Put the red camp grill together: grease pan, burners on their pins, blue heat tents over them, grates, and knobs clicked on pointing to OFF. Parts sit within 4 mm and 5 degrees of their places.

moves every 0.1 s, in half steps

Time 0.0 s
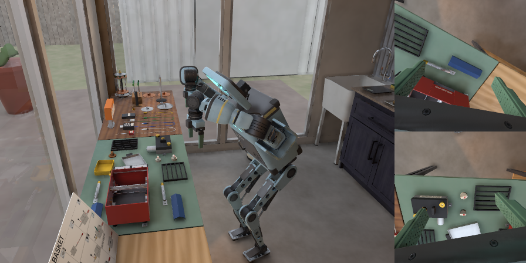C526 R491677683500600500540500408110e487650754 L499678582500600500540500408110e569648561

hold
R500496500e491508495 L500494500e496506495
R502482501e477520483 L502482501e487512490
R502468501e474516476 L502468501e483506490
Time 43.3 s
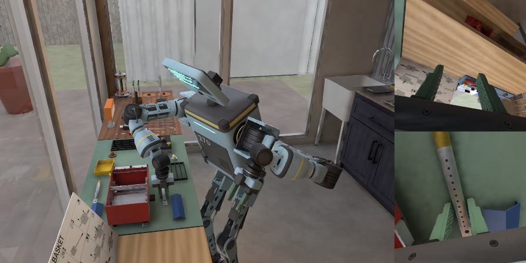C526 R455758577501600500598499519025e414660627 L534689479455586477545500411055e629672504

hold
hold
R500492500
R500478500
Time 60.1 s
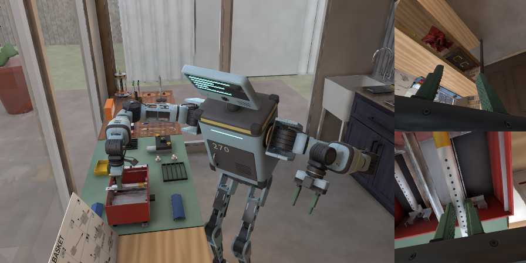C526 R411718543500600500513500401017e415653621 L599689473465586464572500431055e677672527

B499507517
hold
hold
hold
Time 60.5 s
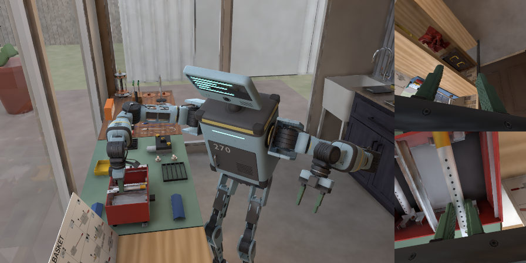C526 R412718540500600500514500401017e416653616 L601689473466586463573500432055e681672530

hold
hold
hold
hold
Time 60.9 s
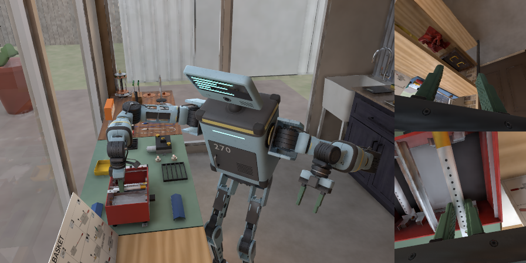C526 R412718540500600500514500401017e416653616 L601689473466586463573500432055e681672530

R500504500
R502508501
R502516501
R500524500502500501500
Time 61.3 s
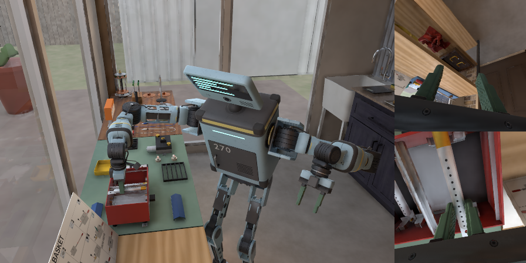C526 R413720540500600500514500401017e416654616 L601689473466586463573500432055e681672530

R500536500
R503542499501502498500
R502548501
R500552500500500500500
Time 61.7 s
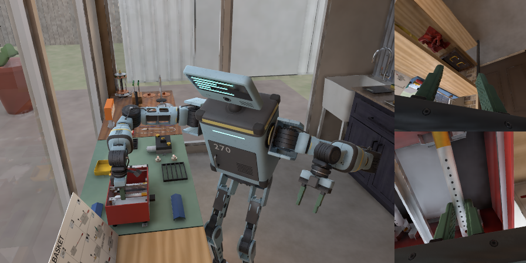C526 R413731540500600501513501401017e416657615 L601689473466586463573500432055e681672530

R499550502
R500542500
R500532500
R502524501
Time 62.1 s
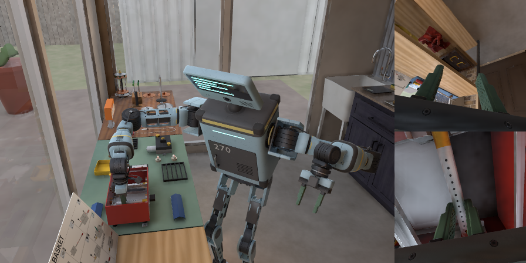C526 R413739540500600501514501401017e416662613 L601689473466586463573500432055e681672530

R500516500
R500510500
hold
hold
R502504501500500500514
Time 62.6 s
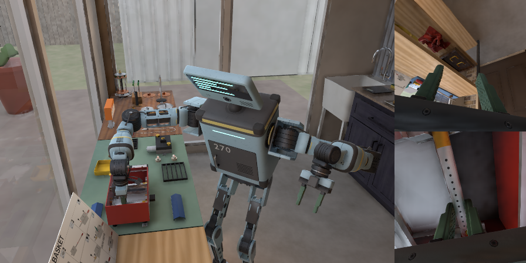C526 R413741540500600501514501401017e416663613 L601689473466586463573500432055e681672530

hold
R500502500
hold
R500490500
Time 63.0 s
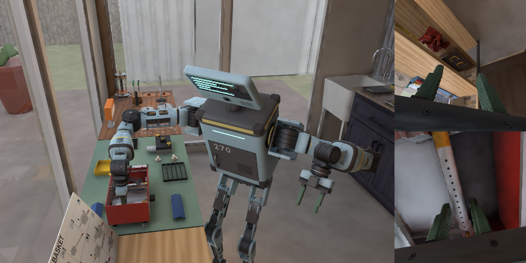C526 R413741540500600501514501401031e416663613 L601689473466586463573500432055e681672530

R500478500e500486504
R500456500e500476504
R500434500e500472509
R508420502500494500540e500468512
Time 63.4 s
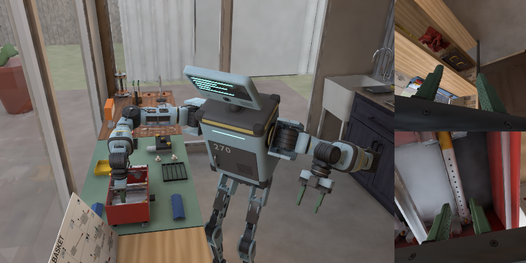C526 R413730540500600501514501401032e416658614 L601689473466586463573500432055e681672530

R521416503500484500540e501466514
R543432505500470500540
R566464509500454500527
R582486509500442500500
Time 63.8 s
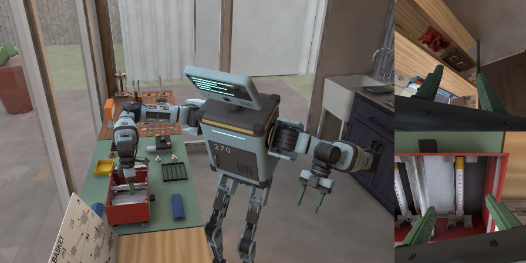C526 R422718541500600500536500407081e416653617 L601689473466586463573500432055e681672530

R590502511500436500500
R594508511500432500500e503496486
R599510512501428498500e504492480
R599514512501428498500
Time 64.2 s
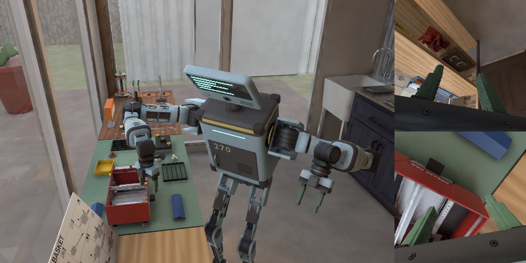C526 R446719544499600500582500443081e416652615 L601689473466586463573500432055e681672530

R593520513501434498500
R590530511500436500500
R588544510500436500500
R584558510499440497500e514520446
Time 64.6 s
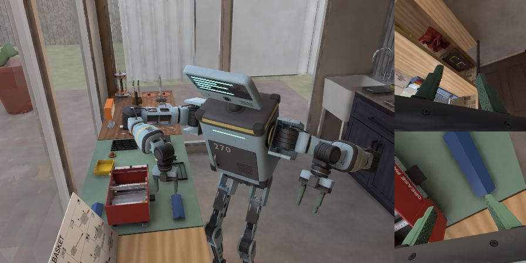C526 R466727546499600500599501489081e418654606 L601689473466586463573500432055e681672530

R573570509499448497500
R555570508500462500500
R537562504500476500500
R519548504498486499500
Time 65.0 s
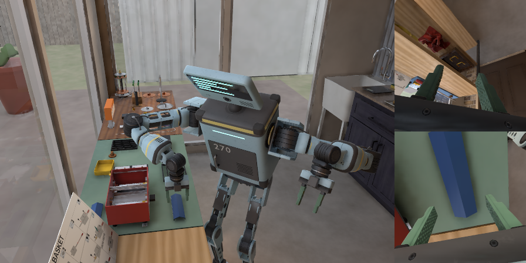C526 R476741548500600500599500514081e421661595 L601689473466586463573500432055e681672530

R506534501
R500520500
hold
hold
hold
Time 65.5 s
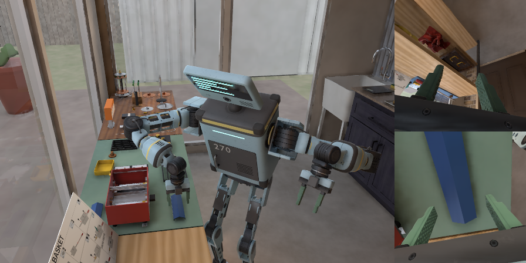C526 R477746548500600499599500517081e421664595 L601689473466586463573500432055e681672530

R498510499502502501491
R497520496
R497532496501502498500
R497538496
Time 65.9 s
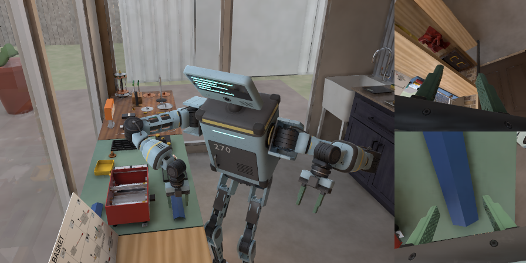C526 R476749547500600500599500516072e422667594 L601689473466586463573500432055e681672530

R499538497
R501530498e505512491
R500522500
R500514500
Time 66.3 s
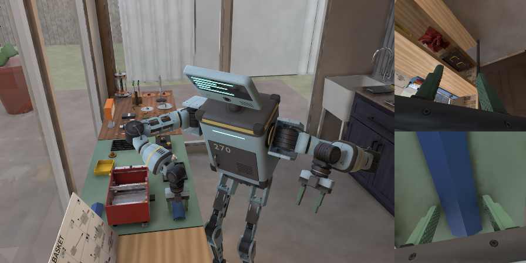C526 R476757547500600500599500515072e423670592 L601689473466586463573500432055e681672530

hold
hold
R500500500
hold
R500500500500500500460
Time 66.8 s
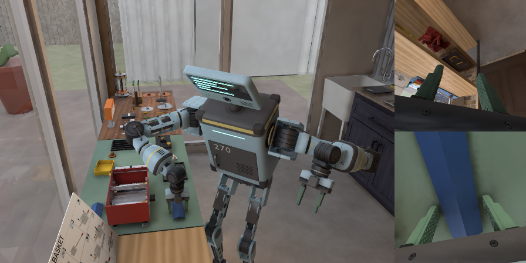C526 R476758547500600500599500515070e423671592 L601689473466586463573500432055e681672530

R500500500500500500460
R500500500500500500460
R500500500500500500490
R500498500500500500490
R500486500500500500490
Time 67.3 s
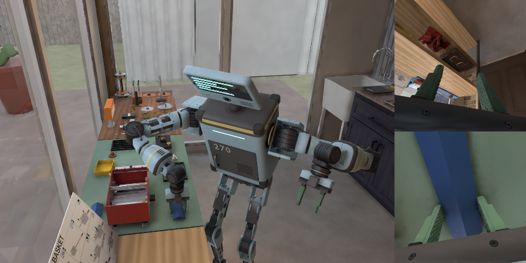C526 R476758547500600500599500515056e423671592 L601689473466586463573500432055e681672530

R500468500
R499444502
R496424500500502500500
R485410498502510501500
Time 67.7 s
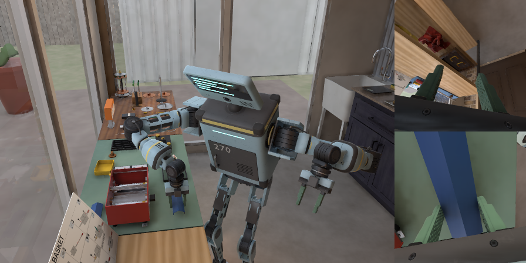C526 R476746547500600500599500514056e421665595 L601689473466586463573500432055e681672530

R469402494502520501500e490442531
R449408492500534500500e486446545
R433424493500546500500
R422440493502554501500
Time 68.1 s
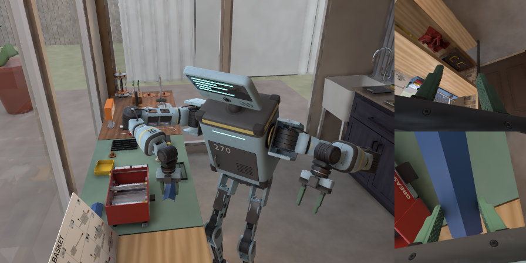C526 R465726546501600500599499490056e418654604 L601689473466586463573500432055e681673529

R416454490502556501500
R408472488500562500500
R399484487500568500500e494496536
R395492487500572500500e496496528
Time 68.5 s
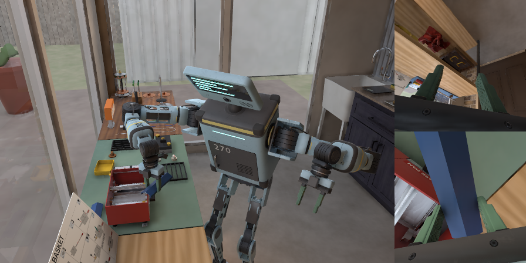C526 R445719544501600500583499445056e416652614 L601689473466586463573500432055e681672530

R392498488501572503500
R394502489502572501500
R395500487500570500500
R410500489499560502500
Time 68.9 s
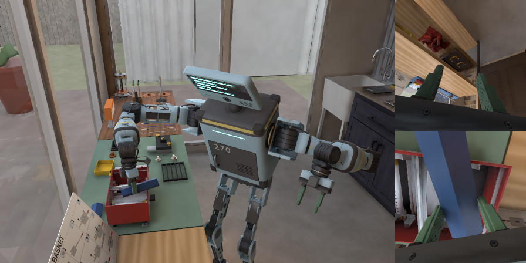C526 R422719541501600500542500409056e416654617 L601689473466586463573500432055e681672530

R429500492499548502500
R453500494499534502500
R471500495500520500500
R486500497502508501500
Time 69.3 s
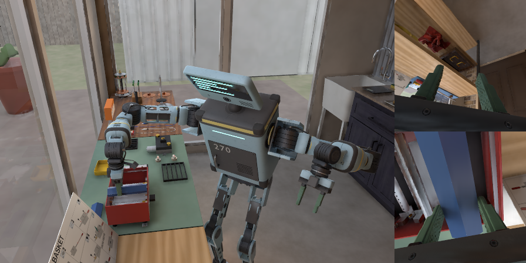C526 R410719540500600500516500401056e416654616 L601689473466586463573500432055e681672530

hold
R500500500500500500500
hold
R502500501
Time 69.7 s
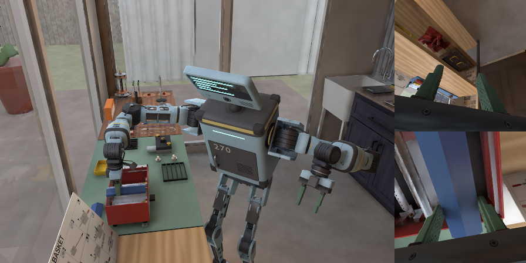C526 R409719540500600500514500401056e416654615 L601689473466586463573500432055e681672530

R502502501
R503506499e501496498
R503512499e501498503
R503518499498500499500e499506502
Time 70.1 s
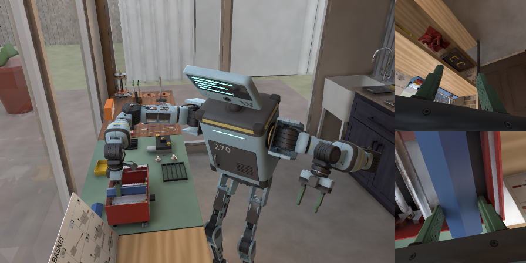C526 R410721540500600500514500401056e416654615 L601689473466586463573500432055e681672530

R503532502e498512499
R502540501
R502542501
R500538500
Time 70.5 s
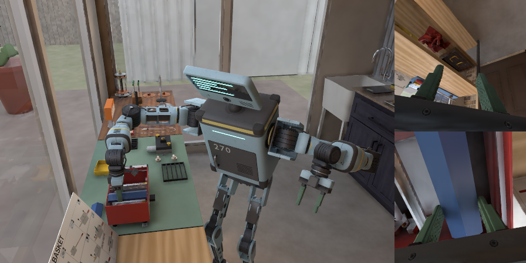C526 R410729540501600500514500401056e416657615 L601689473466586463573500432055e681672530

R500530500
R500522500
R500512500
R500508500
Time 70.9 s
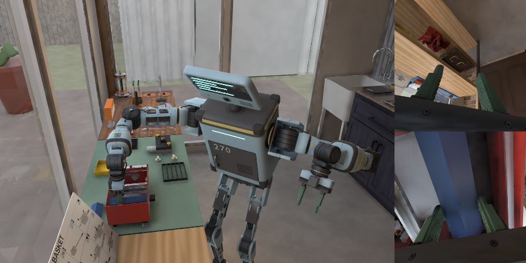C526 R410734540501600500514500401056e416660614 L601689473466586463573500432055e681672530

hold
hold
R502504501500500500511
hold
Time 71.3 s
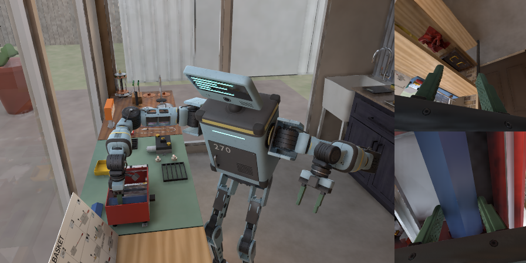C526 R410734540500600499514499401056e416660614 L601689473466586463573500432055e681672530

hold
R500498500
R500490500
R500478500
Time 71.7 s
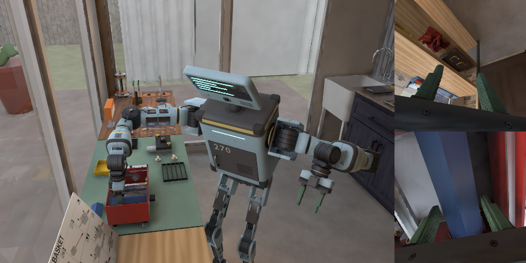C526 R410734540500600499514499401067e415660614 L601689473466586463573500432055e681672530

R497458501500502500500
R496436500500506500500
R487428502500514500514
R476440505501528498500e502474508
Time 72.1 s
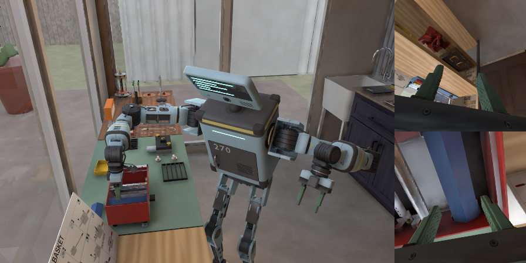C526 R409722540500600499508499400071e416655616 L601689473466586463573500432055e681672530

R464462507501546498500e503478504
R451486509500560500500
R444502510502568501500
R441506511500572500500
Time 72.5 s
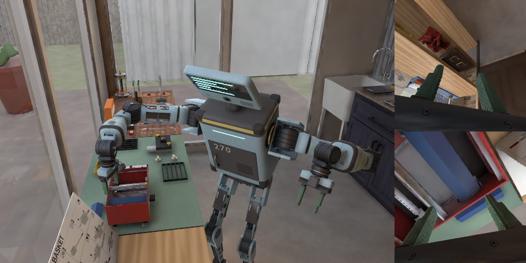C526 R399717542500600500466500406081e416653617 L601689473466586463573500432055e681672530

R444508510500570500500
R444508510500568500500
R447506509500566500500
R444506510500570500500
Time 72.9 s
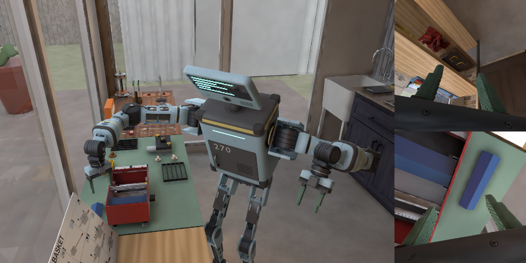C526 R386719544500600500423500437081e416655615 L601689473466586463573500432055e681672530

R446514511500566500500e503502483
R453524510502558501500
R464536507501546503500
R476556505499530502500
